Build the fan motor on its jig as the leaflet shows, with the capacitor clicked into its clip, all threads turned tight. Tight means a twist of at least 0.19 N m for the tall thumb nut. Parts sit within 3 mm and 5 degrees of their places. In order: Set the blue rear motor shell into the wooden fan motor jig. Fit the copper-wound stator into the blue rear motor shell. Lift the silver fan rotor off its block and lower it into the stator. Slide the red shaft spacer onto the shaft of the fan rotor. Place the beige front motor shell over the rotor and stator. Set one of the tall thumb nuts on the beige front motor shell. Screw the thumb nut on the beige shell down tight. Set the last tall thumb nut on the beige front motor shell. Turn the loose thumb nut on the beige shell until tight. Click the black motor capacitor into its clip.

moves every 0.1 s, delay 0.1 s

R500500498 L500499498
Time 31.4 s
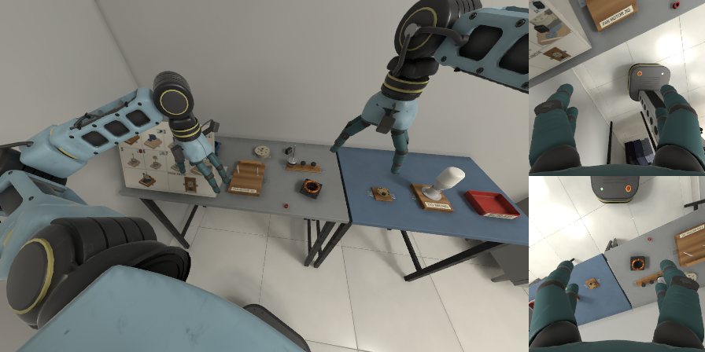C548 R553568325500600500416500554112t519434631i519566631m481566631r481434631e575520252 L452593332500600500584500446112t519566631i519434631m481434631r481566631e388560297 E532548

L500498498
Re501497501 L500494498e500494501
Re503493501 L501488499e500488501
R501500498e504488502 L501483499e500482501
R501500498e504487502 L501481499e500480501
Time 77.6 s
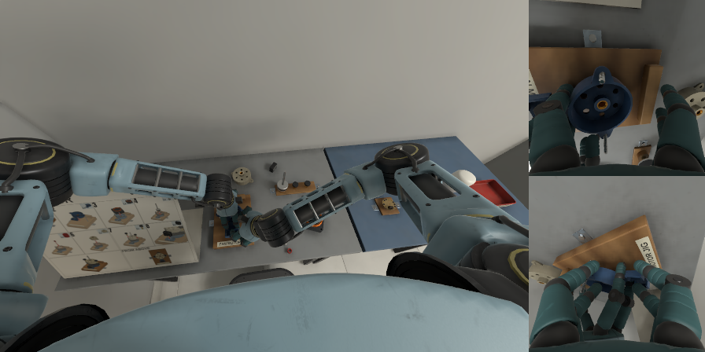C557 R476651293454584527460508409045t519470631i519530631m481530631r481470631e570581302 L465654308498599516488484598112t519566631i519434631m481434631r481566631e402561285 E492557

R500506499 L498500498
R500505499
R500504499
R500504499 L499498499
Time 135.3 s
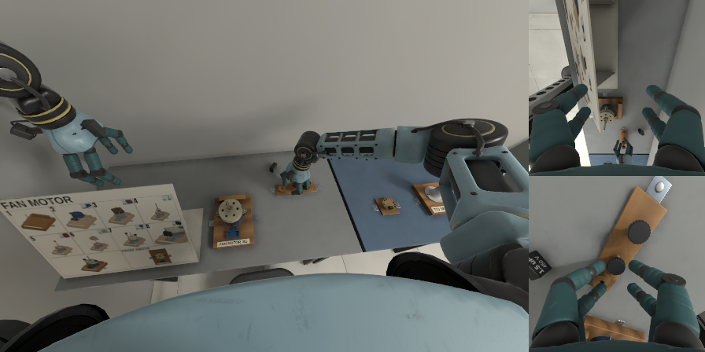C558 R523654333493600495560500420027t518479631i519522631m481521631r481478631e586564301 L405587310500600500489500599077t518547631i519453631m481453631r481546631e370540242 E492557

Rt500501500i500501500m500497500r500505500
Rt500503499i500496499m500497499r500503499
Rt500508497i500485495m500488496r500511496
Rt500514494i500476490m500481491r500519491
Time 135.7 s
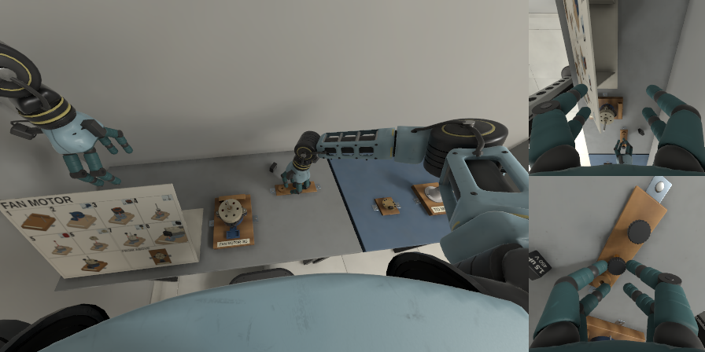C558 R523654333493600495560500420022t518481631i519519631m481516631r481484631e586564301 L405587310500600500489500599077t518547631i519453631m481453631r481546631e370540242 E492557

R501499499t500516493i500474488m500480490r500520490
R501494499t500516494i500474488m500485493r500515493
R501489499m500489495r500511495e501492501
R501484499
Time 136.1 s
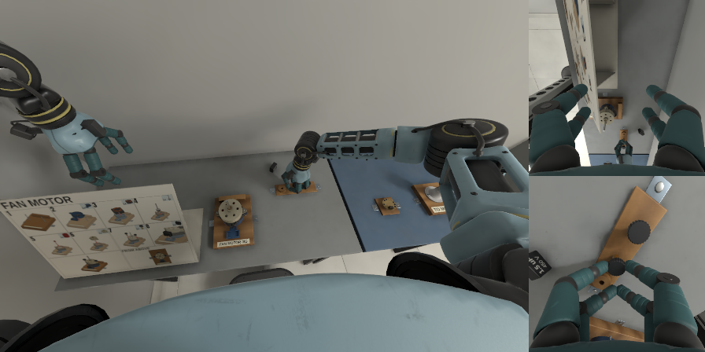C558 R523654333493600495560500420018t518483630i519517631m481505626r481494626e586563301 L405587310500600500489500599077t518547631i519453631m481453631r481546631e370540242 E492557

R501481499
R500480499
R500482499
R500488499
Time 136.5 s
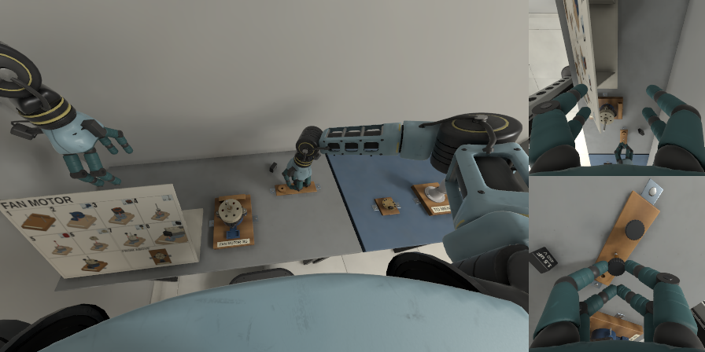C558 R523649333493600495559500420018t518482630i519517631m481505627r481494627e587561301 L405587310500600500489500599077t518547631i519453631m481453631r481546631e370540242 E492557

hold
hold
hold
hold
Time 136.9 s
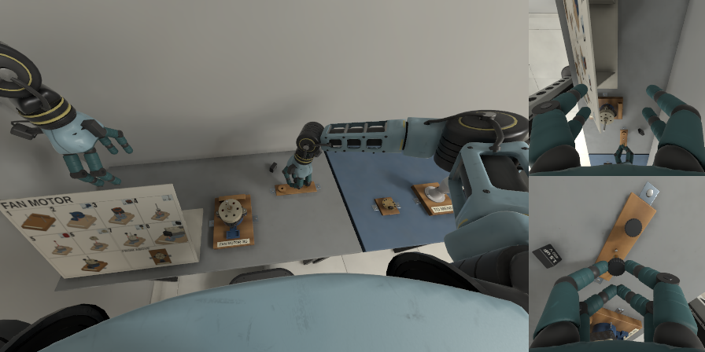C558 R523646333493600495560500420018t518482630i519517631m481505627r481494627e588560301 L405587310500600500489500599077t518547631i519453631m481453631r481546631e370540242 E492557

R494486498500499500500
R485473496500498500500
R470464493500496500500
R457462490500494500500
R448463488500492500500
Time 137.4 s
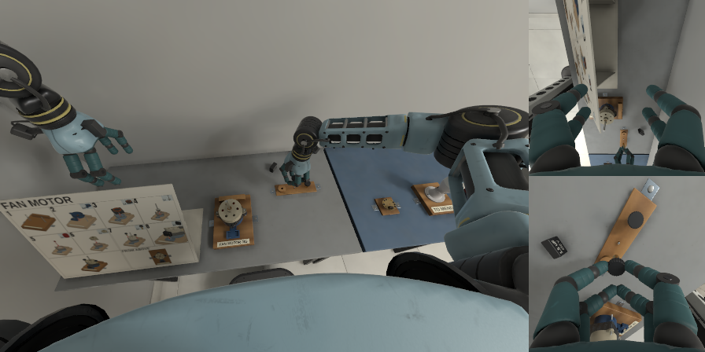C558 R517638332493600495562500421018t518482630i519517631m481505627r481494627e584556303 L405587310500600500489500599077t518547631i519453631m481453631r481546631e370540242 E492557

R444464487500492500500
R444465487500492500500
R444466487500492500500e455487515
R444468484500492500500e452487512
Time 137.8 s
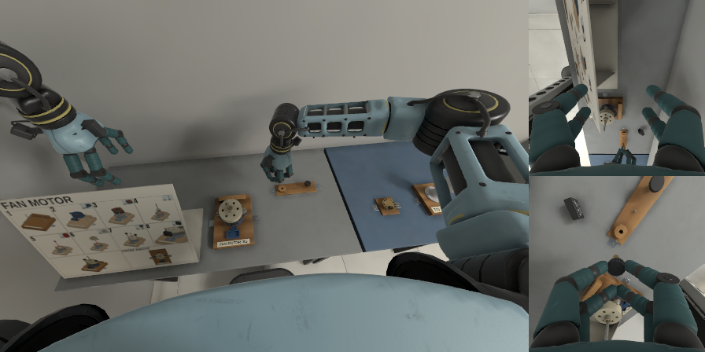C558 R499626329494600494568500427018t518482630i519517631m481505627r481494627e571553308 L405587310500600500489500599077t518547631i519453631m481453631r481546631e370540242 E492557

R443472480500492501500e451489509
R444480472500492501500e452493506
R446489465500491501500e453496503
R448495459500491500500e453499500
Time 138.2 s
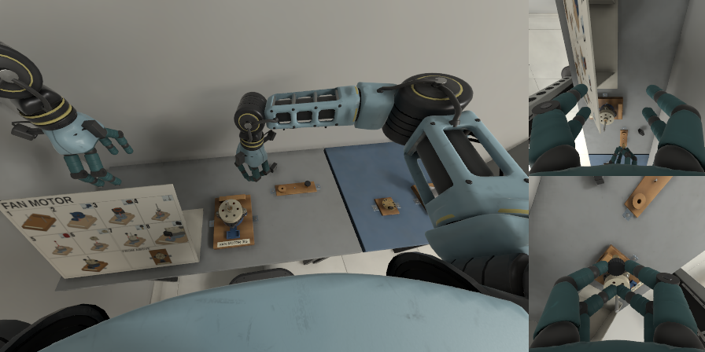C558 R483618323495600494574500433018t518482630i519517631m481505627r481494627e560550311 L405587310500600500489500599077t518547631i519453631m481453631r481546631e370540242 E492557

R450499457500492500500 Le501498502
R450501456500492501500
R451504457500492501500
R459515463500493501500
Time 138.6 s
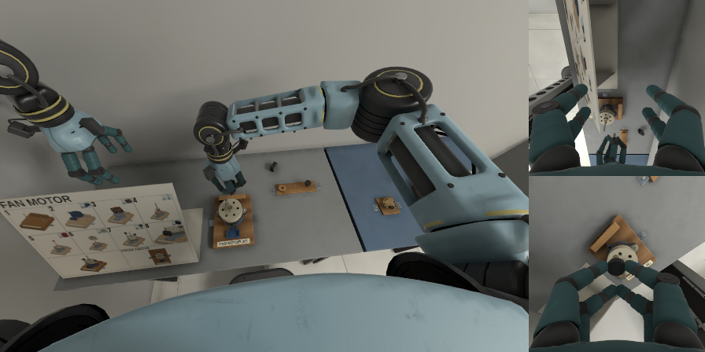C558 R464617308496600493581500441018t518482630i519517631m481505627r481494627e539549310 L405586310500600500489500599077t518547631i519453631m481453631r481546631e370540242 E492557

R469525471500495501500
R482533483
R492535491
R499528497
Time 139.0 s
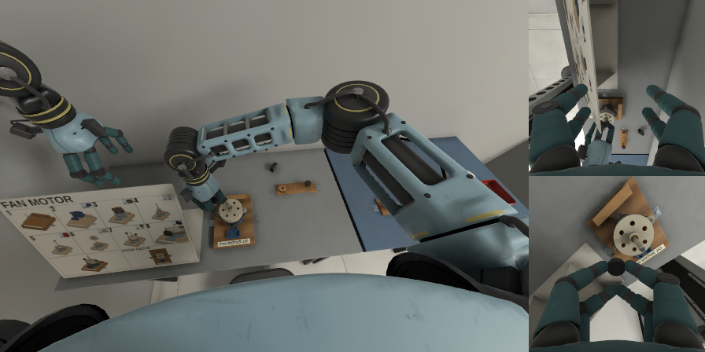C557 R453625300496600493584499446018t518482630i519517631m481505627r481494627e530554307 L405586310500600500489500599077t518547631i519453631m481453631r481546631e371540242 E492557

R501520499
hold
R501505499
R501502499
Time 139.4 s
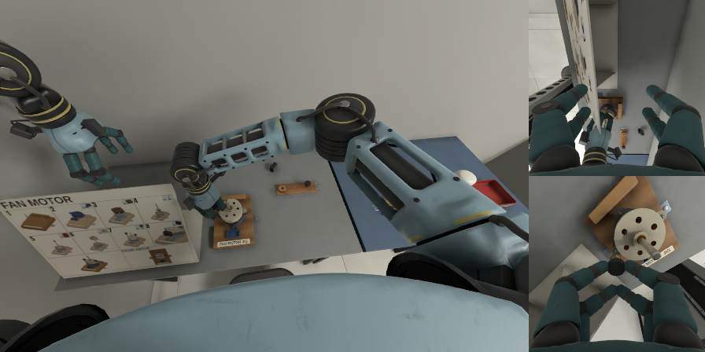C558 R453632299495600493584500446018t518482630i519517631m481505627r481494627e529557307 L405586310500600500489500599077t518547631i519453631m481453631r481546631e371540242 E492557

hold
hold
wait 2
R502503499
R502506499
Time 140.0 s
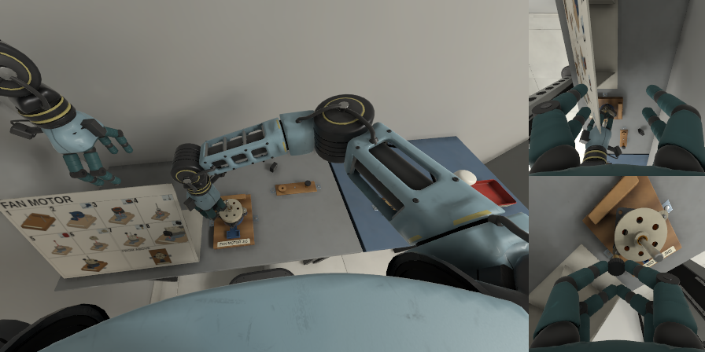C558 R453632299495600493584500446018t518482630i519517631m481505627r481494627e529557307 L405586310500600500489500599077t518547631i519453631m481453631r481546631e371540242 E492557

R502508500499500500500
R501508500t500515495i500474487
R501508499
R501507499500500501500
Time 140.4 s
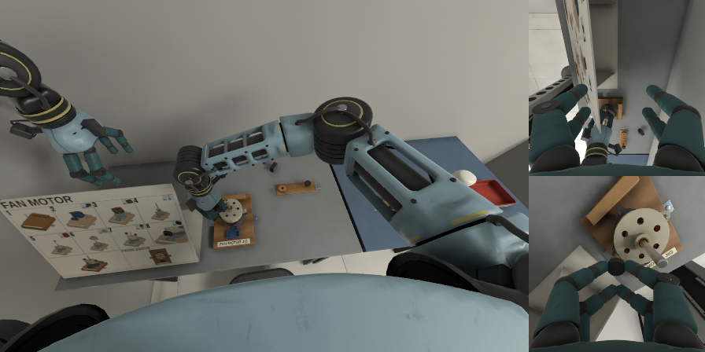C558 R453635299495600492584499446018t518482631i519517631m481505627r481494627e529559306 L405586310500600500489500599077t518547631i519453631m481453631r481546631e371540242 E492557

R501506499
R502506499
hold
R501502500500504500500
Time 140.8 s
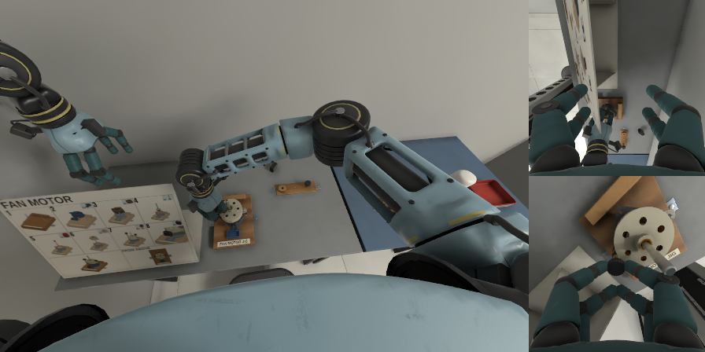C558 R453637299495600492584500446018t518482631i519516631m481505627r481494627e529560306 L405586310500600500489500599077t518547631i519453631m481453631r481546631e371540242 E492557

R499500502500525500500
R497500504500548500500
R496500506500567500500
R497500508500575500500
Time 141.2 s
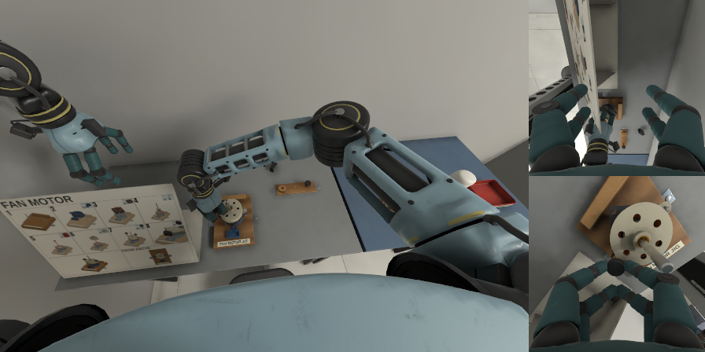C557 R452638300493600494563500423018t518482631i519516631m481505627r481494627e529560306 L405586310500600500489500599077t518547631i519453631m481453631r481546631e371540242 E492557

R499500509500578501500
R501500510500579501500
R503500510500579501500
R505500509500575500500
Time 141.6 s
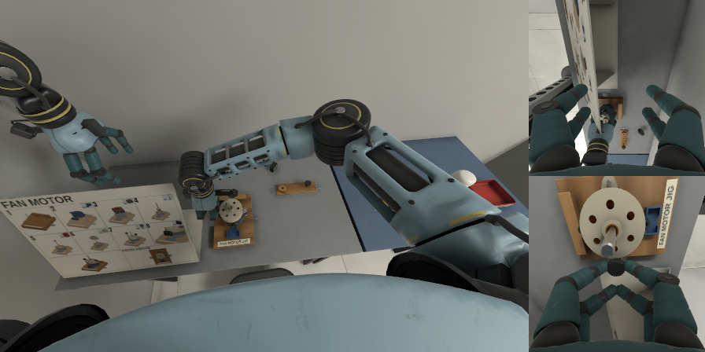C557 R451638303491600502481500402018t518482631i519516631m481505627r481494627e529559307 L405586310500600500489500599077t518547631i519453631m481453631r481546631e371540242 E492557

R505500506500554500500
R504500503500530500500
hold
hold
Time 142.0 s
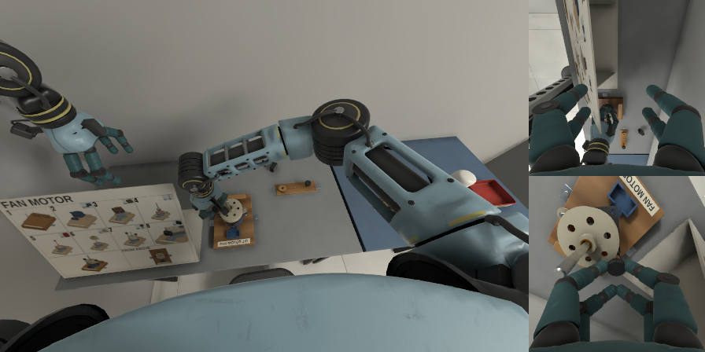C557 R452638306493600506431500428018t518482631i519516631m481505627r481494627e529559306 L405586310500600500489500599077t518547631i519453631m481453631r481546631e371540242 E492557

hold
R502500500501500500500
hold
hold
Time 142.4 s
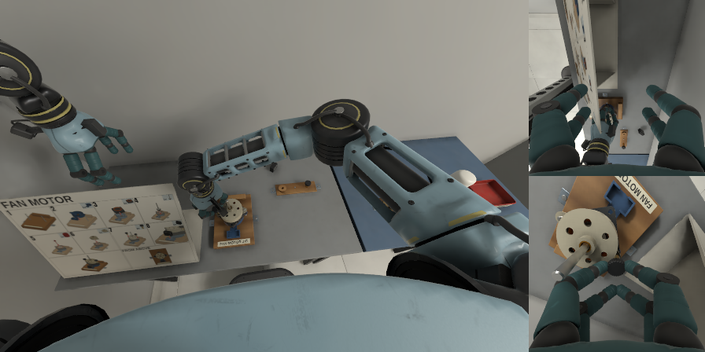C557 R452638306493600507429500429018t518482631i519516631m481505627r481494627e529559306 L405586310500600500489500599077t518547631i519453631m481453631r481546631e371540242 E492557

hold
R501500501500499500500t500508498i500486495m500494498r500506498
R500499501499494499500t500499500i500499500m500499500r500499500
R498499498499474499500t500498500i500502500m500502500r500498500
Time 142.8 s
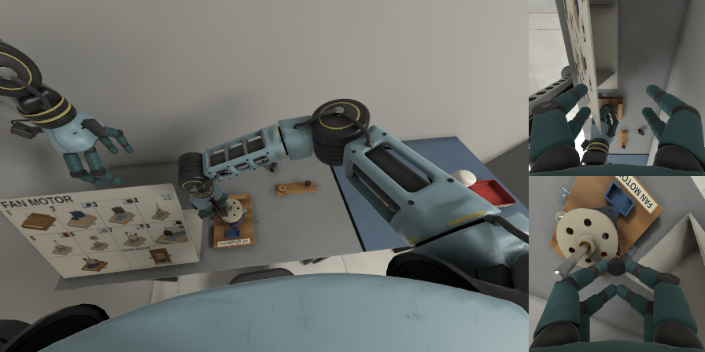C557 R452638306493600507430500429020t518482631i519518631m481506627r481493627e529559306 L405586310500600500489500599077t518547631i519453631m481453631r481546631e371540243 E492557

R497500495500451499500t500496500i500503500m500504500r500496500
R497500491500433500500
R498499489500425500500t500499500
R501499487500422500500i500500499
